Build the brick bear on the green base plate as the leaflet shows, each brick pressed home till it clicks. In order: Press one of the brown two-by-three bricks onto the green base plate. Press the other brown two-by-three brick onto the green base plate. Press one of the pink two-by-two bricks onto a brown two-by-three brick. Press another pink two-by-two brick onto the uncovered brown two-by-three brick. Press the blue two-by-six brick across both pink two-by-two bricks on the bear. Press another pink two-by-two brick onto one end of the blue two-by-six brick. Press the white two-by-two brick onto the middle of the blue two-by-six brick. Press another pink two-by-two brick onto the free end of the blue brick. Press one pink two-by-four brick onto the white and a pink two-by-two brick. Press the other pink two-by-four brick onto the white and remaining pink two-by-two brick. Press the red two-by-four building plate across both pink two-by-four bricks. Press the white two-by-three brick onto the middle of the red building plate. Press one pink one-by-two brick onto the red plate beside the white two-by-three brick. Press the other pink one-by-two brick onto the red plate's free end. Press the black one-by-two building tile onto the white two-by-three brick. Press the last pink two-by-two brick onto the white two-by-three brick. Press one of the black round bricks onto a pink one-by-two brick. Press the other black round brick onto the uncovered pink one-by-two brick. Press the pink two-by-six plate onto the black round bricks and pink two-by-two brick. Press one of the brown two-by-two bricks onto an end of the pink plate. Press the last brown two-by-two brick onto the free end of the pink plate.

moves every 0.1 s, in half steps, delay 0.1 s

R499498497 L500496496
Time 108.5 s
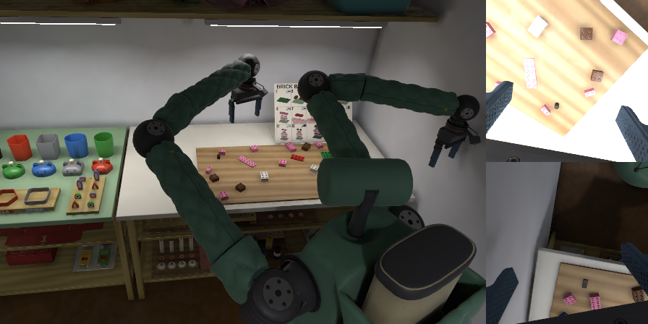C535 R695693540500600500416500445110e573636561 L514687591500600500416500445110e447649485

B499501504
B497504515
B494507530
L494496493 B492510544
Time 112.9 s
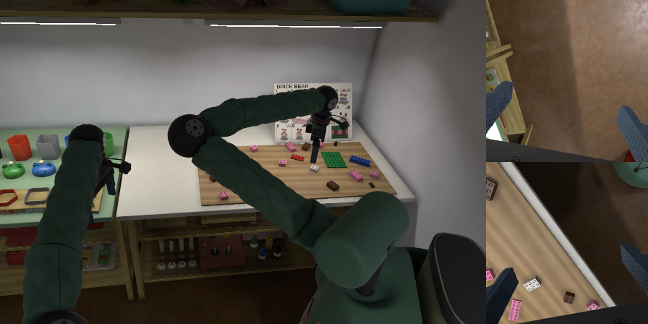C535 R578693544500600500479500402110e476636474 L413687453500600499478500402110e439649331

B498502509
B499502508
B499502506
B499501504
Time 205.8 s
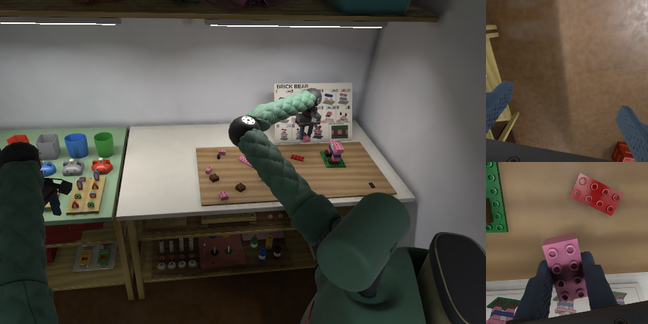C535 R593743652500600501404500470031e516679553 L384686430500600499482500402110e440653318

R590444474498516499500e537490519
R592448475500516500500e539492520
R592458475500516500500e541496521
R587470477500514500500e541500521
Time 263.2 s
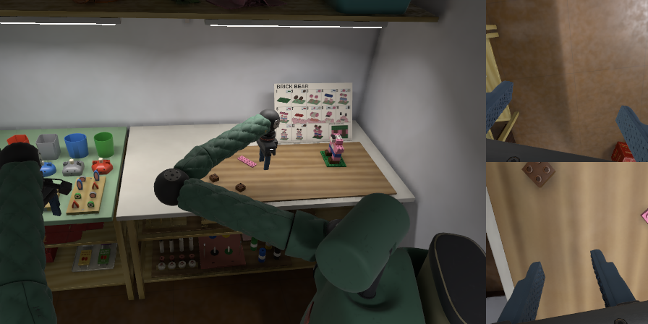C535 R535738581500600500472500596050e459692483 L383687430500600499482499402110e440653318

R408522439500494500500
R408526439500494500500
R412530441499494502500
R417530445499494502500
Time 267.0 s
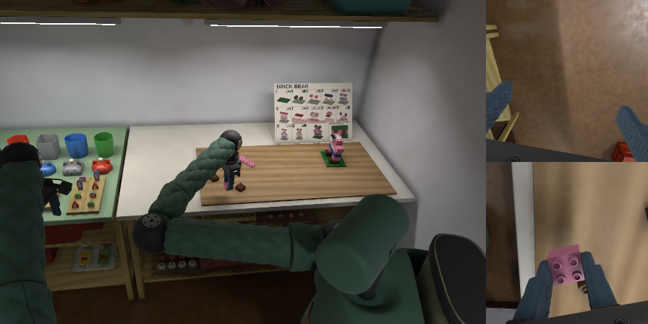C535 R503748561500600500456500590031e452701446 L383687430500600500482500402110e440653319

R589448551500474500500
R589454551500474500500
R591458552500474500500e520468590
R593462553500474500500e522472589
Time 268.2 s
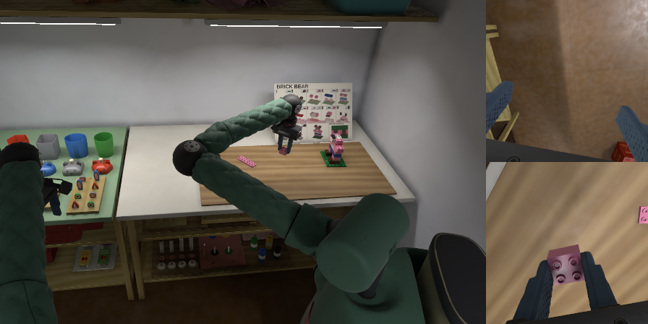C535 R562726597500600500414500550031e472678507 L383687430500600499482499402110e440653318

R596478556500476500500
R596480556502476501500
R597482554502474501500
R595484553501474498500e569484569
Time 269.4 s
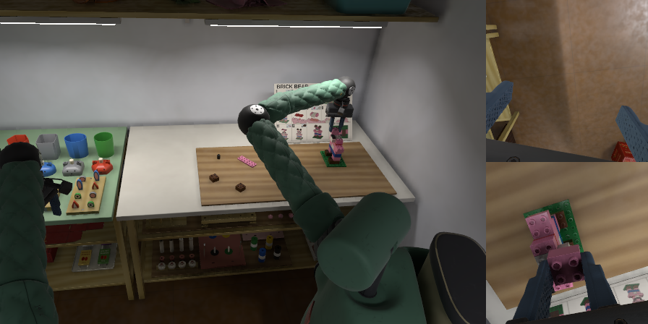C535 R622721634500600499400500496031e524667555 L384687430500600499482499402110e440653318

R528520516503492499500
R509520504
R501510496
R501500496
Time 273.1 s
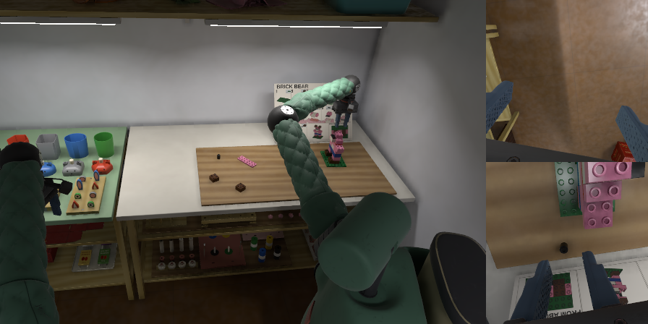C535 R635732662500600499403500477034e551674568 L384687430500600499482499402110e440653318

R510582523502488501500e525536512
R506570511502490501500
R504558506502492501500
R502538501
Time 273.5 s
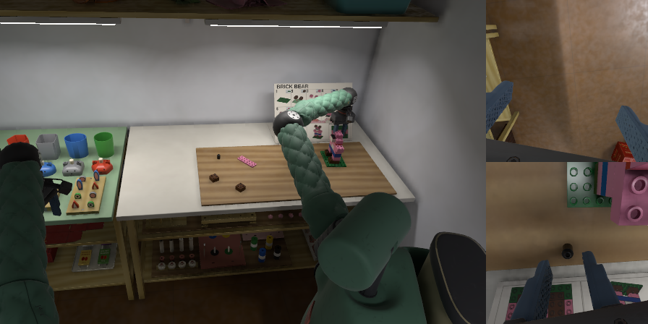C535 R637749667500600499405499469034e557680571 L383687430500600499482499402110e440654318

R501524498
R501510498
hold
hold
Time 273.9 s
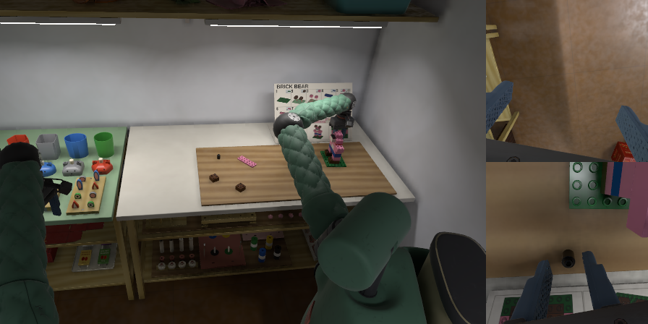C535 R637755668500600500405500468034e558683571 L383687430500600499482500402110e440654318

hold
R501512498
R501526498
R501528498
R501522498
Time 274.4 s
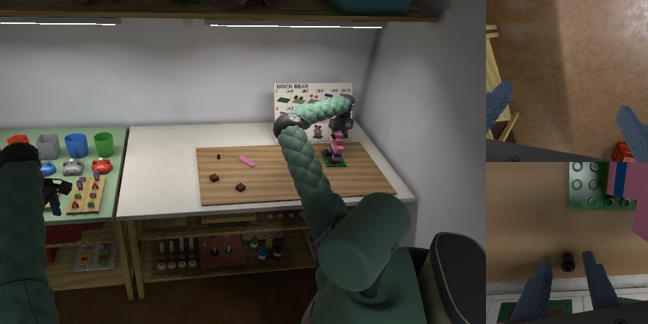C535 R637758668500600500405499468034e558684572 L383687430500600499482500402110e440654318

hold
R503500497
R501496498500498500467
hold
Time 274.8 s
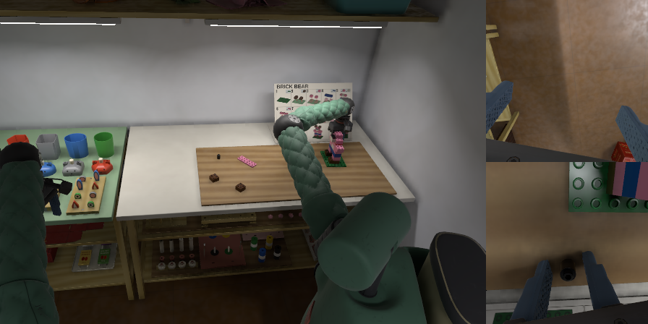C535 R637761668500600500405500468034e558685572 L383687430500600499482499402110e440654318

hold
hold
R503496497
hold
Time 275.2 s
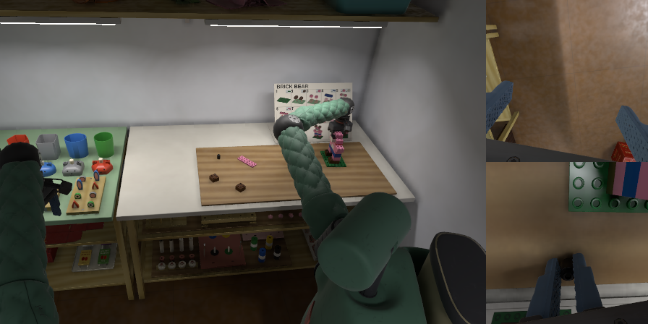C535 R636761668500600500406500467015e558685572 L383687430500600499482499402110e440654318

hold
hold
R501482498
R501464498500502500500
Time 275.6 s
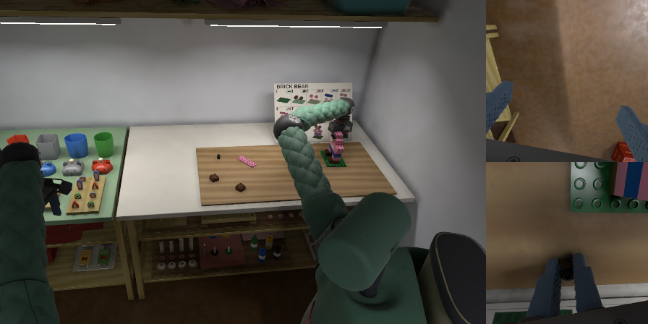C535 R637761668500600500406500467015e559685572 L383687430500600499482499402110e440654318

R500438494500506500500e493484495
R500420489502508501500e490476494
R496404483500508500500e484474491
R494398476500510500500e478474489
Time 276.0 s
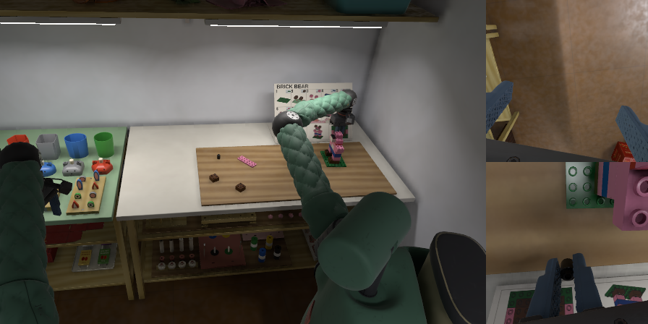C535 R636748666500600500404500471015e557681571 L383687430500600499482499402110e440653318

R492398467500510500500e471470486
R489406459500510500500e464470483
R487414447500510500500e454472479
R483420435500510500500e445472476
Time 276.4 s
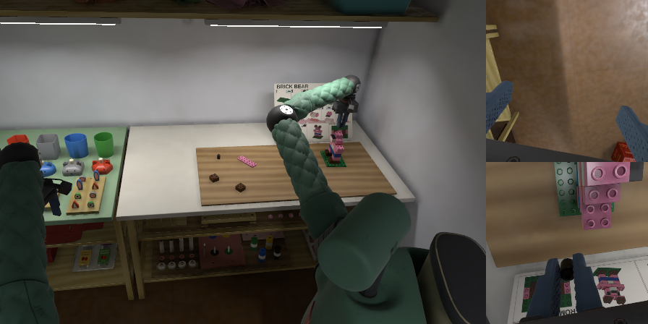C535 R634727659500600501402500479015e551673567 L383687430500600499482499402110e440654318

R479436423498510499500e438476473
R478450416498510499500e433480469
R476474410498510499500
R477494413497510501500
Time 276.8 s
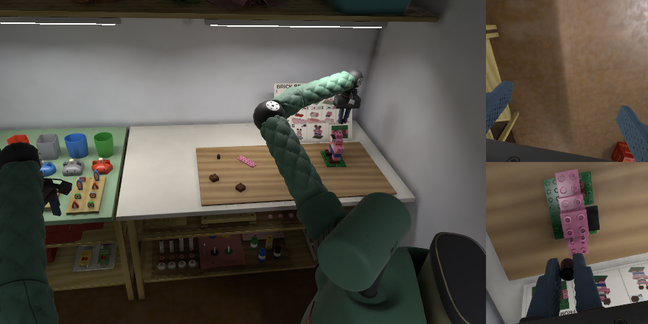C535 R629715642500600501401500486015e538666561 L383687430500600499482499402110e440653318

R483518435497508501500
R492534456
R498534478500502500500
R499524491
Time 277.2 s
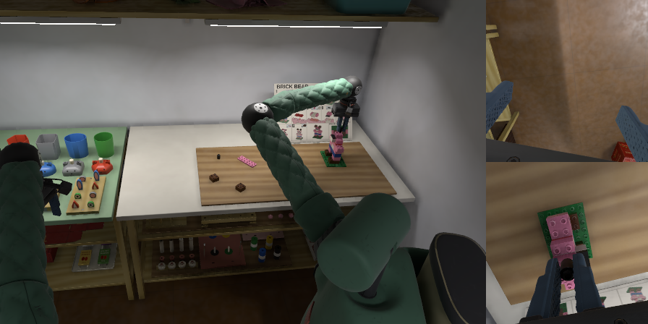C535 R626719630500600500400500491015e527666556 L383687430500600499482499402110e440653318

R501512498
R501500498
hold
hold
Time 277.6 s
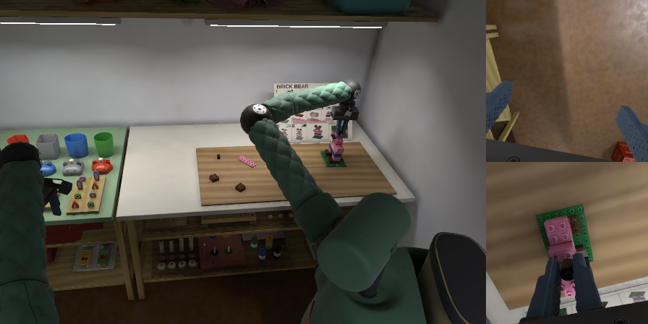C535 R626722630500600500400500491015e526667556 L383687430500600499482499402110e440653318

R503504499
R503512499
R503516499
R500518500
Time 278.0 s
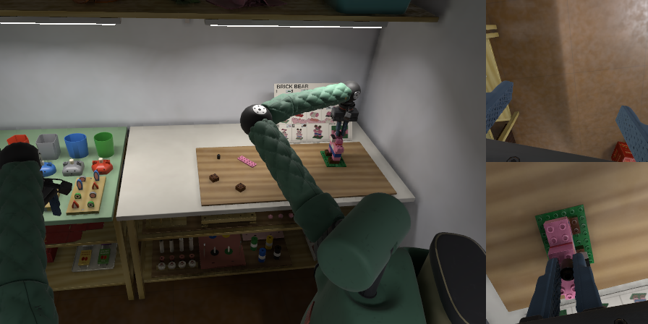C535 R626724630500600500400500491015e526668556 L383687430500600499482499402110e440653318

R500516500
R503512499498500499500
R503508497
R501506498
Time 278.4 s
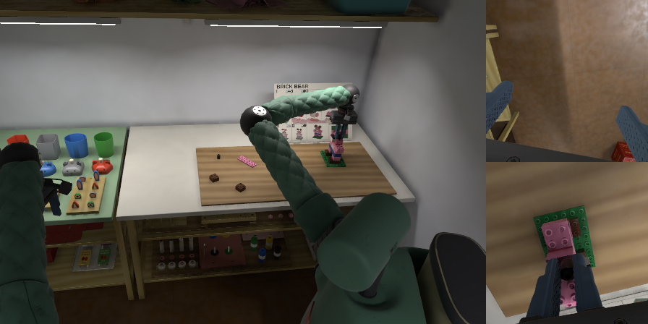C535 R626728630500600499400500491015e526669556 L383687430500600499482499402110e440653318

hold
hold
hold
R503500499
R503496499
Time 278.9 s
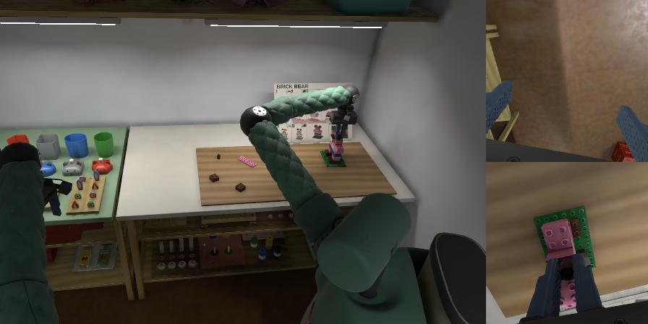C535 R626728630500600499400500491015e526670556 L383687430500600499482500402110e440653318

R501496498502500501500
hold
hold
R501498496
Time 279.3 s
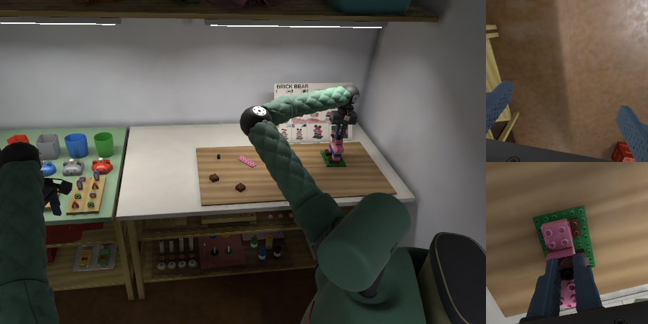C535 R625728630500600500400500491015e526670556 L383687430500600499482499402110e440653318

R501500498
R501502498
hold
R503500499499500502500
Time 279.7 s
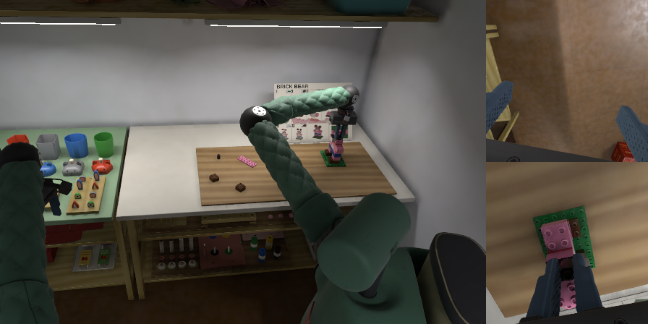C535 R625729630500600500400500491015e526670556 L383687430500600499482500402110e440653318

hold
hold
R501502496
R501506496
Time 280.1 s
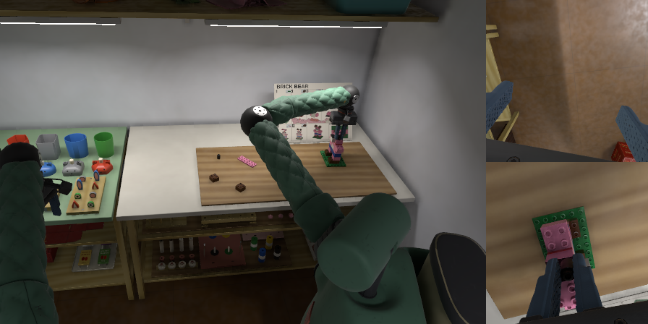C535 R625729630499600499400499491015e526670557 L383687430500600499482499402110e440653318

R501506498
R503506499
hold
R503508499
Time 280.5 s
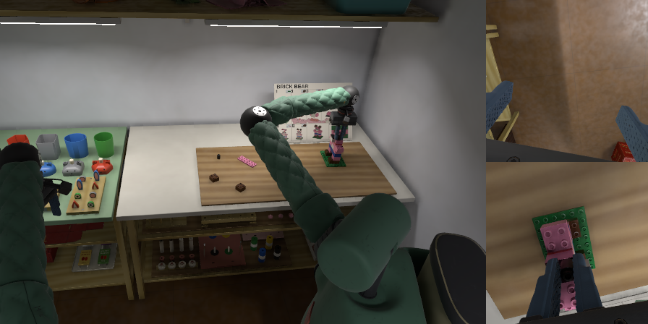C535 R625729630500600500400500491015e526670557 L383687430500600500482500402110e440653318

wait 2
R503502499e495496496
R503498499500500500510e493496495
Re494502498
hold
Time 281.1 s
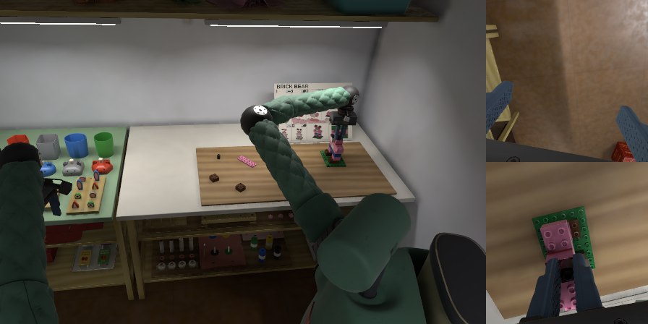C535 R625729630500600500400500491015e526669556 L383687430500600499482499402110e440653318

hold
R501492496
R501476496
R499462497500500500509
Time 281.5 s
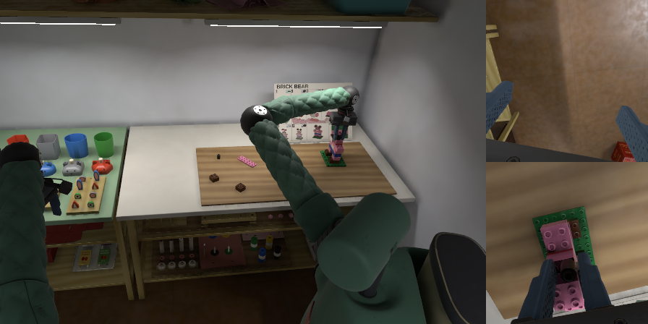C535 R626729631500600500400500491025e526668556 L383687430500600499482499402110e440653318

R488454497
R471454497
R439464497
R411478496
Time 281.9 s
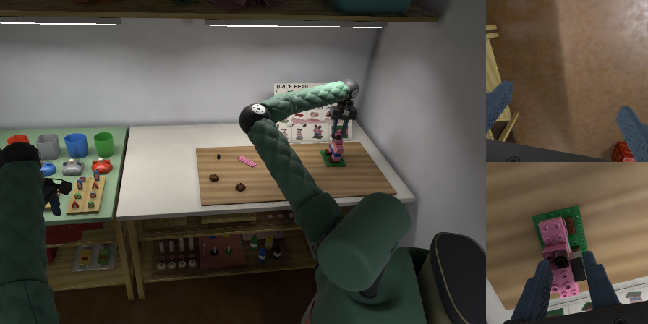C535 R622721630500600500400500491034e524666554 L383687430500600499482499402110e440653318

R398492498
R391502497
R389510496e429512452
R394512496
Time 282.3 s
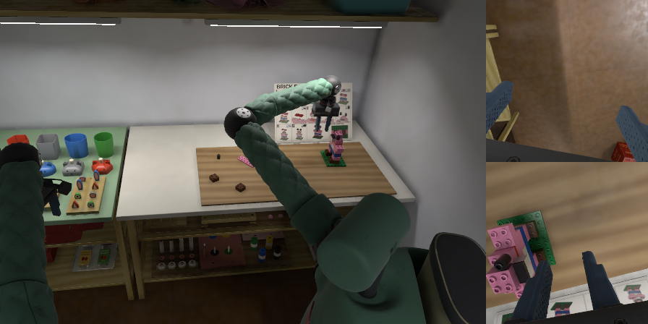C535 R598720630500600500400500491034e506667543 L383687430500600499482499402110e440653318

R396512497
R396514497
R391518497
R391520497e446522452
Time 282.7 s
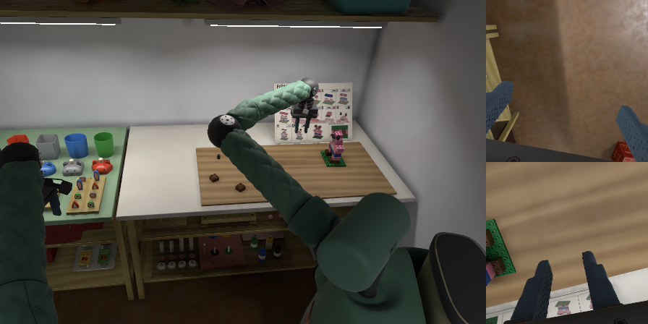C535 R578723630500600500400500491034e497670535 L383687430500600499482499402110e440653318

R391522497e448522451
R396520497e453526455
R398522498e456530459
R396524497e458532459
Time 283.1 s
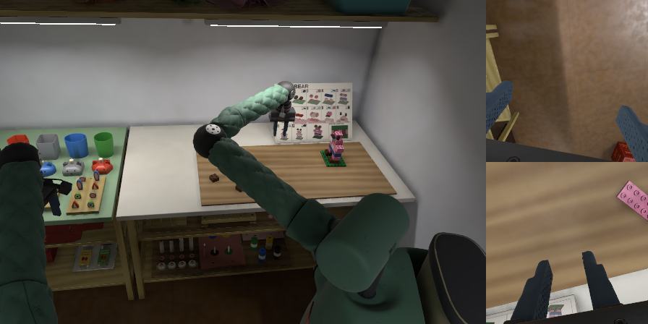C535 R554728629500600500400500491034e486673525 L383687430500600499482499402110e440653318

R395526499e461532458
R393528498e466530462
R396528497
R398528496
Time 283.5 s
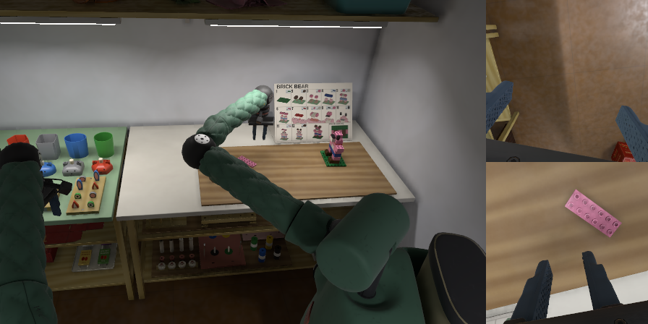C535 R531735629500600500400500491034e478678516 L383687430500600499482499402110e440653318

R398532498
R398534498e477532471
R400536496
R406536497
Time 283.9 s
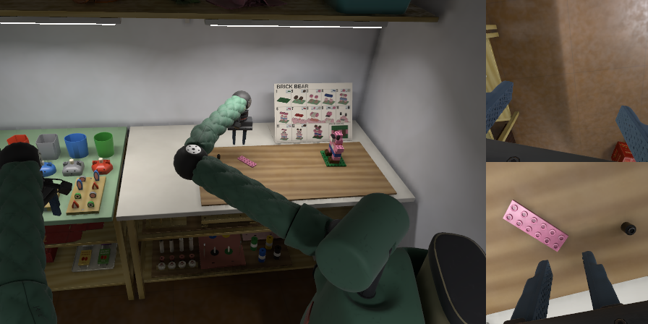C535 R508742629500600499400500491034e472683509 L383687430500600499482499402110e440653318

R421536498
R441534498
R464528498
R486518498
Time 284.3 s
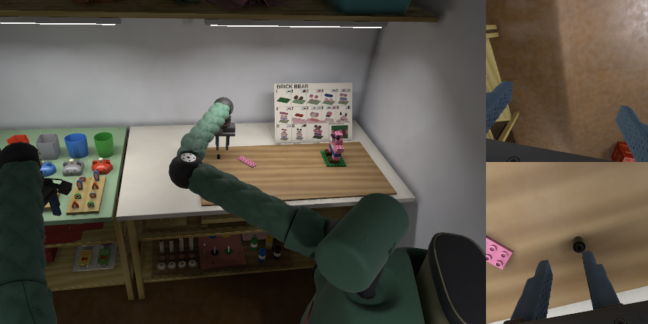C535 R490751629500600499400500491034e469690505 L383687430500600499482499402110e440653318

R497508497
hold
hold
hold
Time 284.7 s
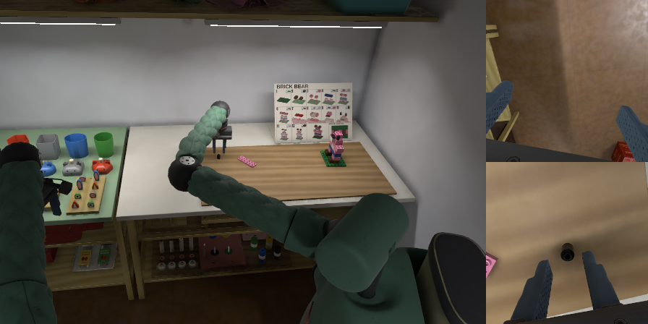C535 R488754629500600500400500491034e469692504 L383687430500600499482499402110e440653318

R500512500e502512505
R499526502
R500528500
R501522498
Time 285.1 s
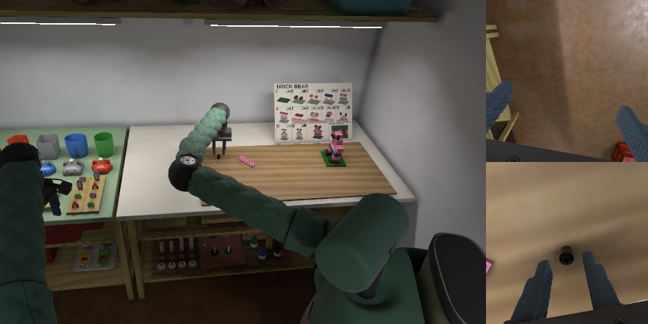C535 R488758629500600500400500491034e469692505 L383687430500600499482500402110e440653318

R501510496
hold
R501494498
R501496498502500501467
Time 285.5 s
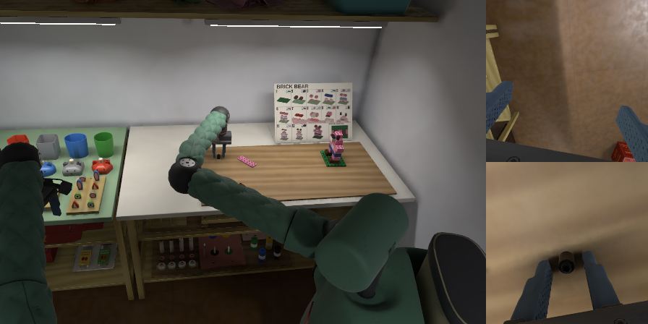C535 R488761629500600500400500491034e468694505 L383687430500600499482499402110e440653318

hold
R501496498500500500500
hold
hold
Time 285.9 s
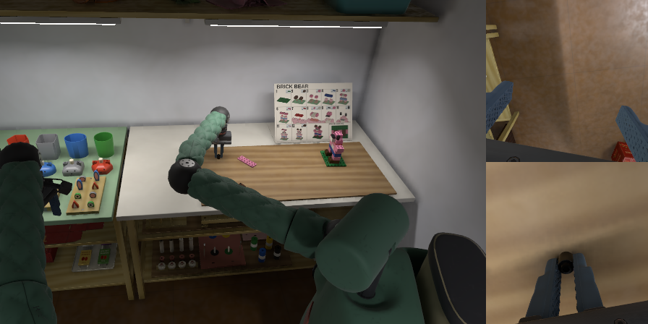C535 R488761629500600500400500491015e468695505 L383687430500600499482499402110e440653318

hold
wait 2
R505478498
R511460500
R530440501
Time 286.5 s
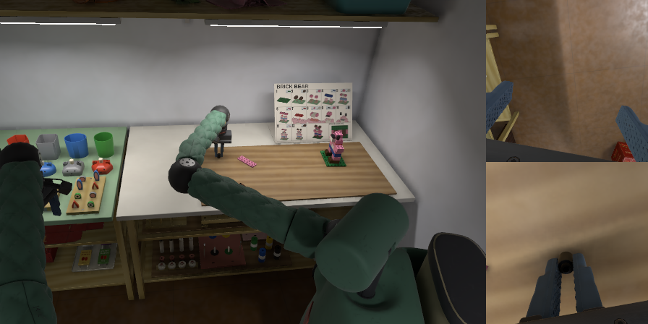C535 R488759629500600500400500491015e468694505 L383687430500600499482499402110e440653318

R555430503e512474518
R578428505e518466525
R589434508
R596444508
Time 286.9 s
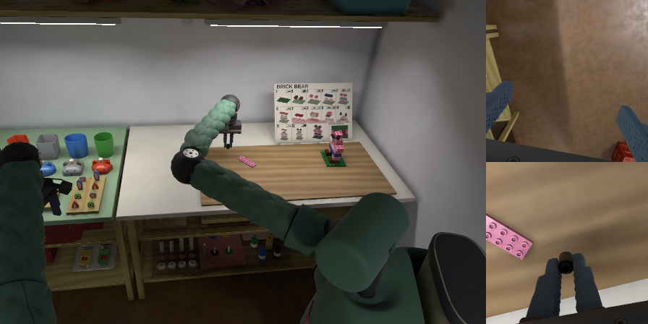C535 R501745630499600500400499491015e471686507 L384687430500600499482500402110e440653318

R600448510
R602454509e528482537
R604458510e531482541
R607458508e533484541
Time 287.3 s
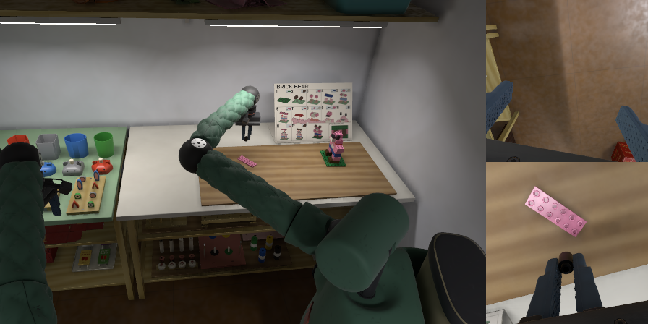C535 R522735633499600500400499491015e476680515 L383687430500600499482499402110e440653318

R605462508e534492544
R606464510e538492545
R606468510e541488547
R608470509
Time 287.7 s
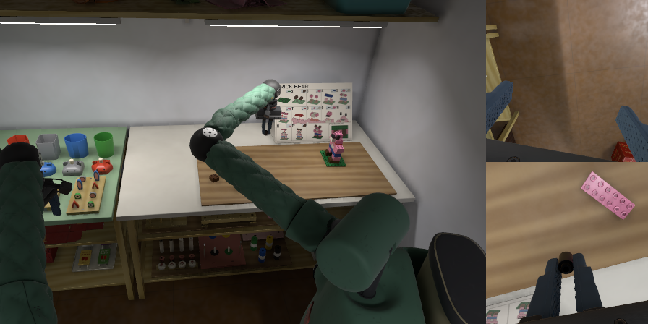C535 R544728635499600500400499491015e484675524 L383687430500600499482500402110e440653318

R608470509
R608472509
R608472509e550492546
R610476510e555488546
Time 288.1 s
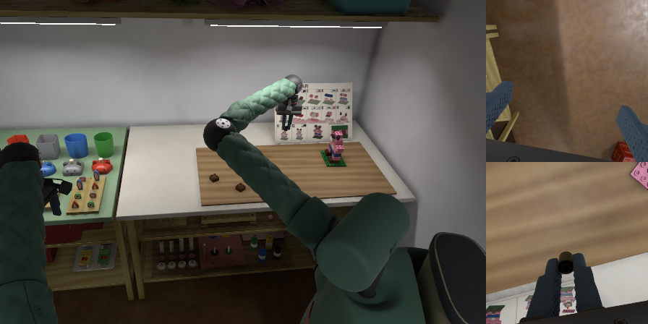C535 R567723638500600500400500491015e495671534 L383687430500600499482500402110e440653318

R608476509
R608478509
R608480509
R608484509
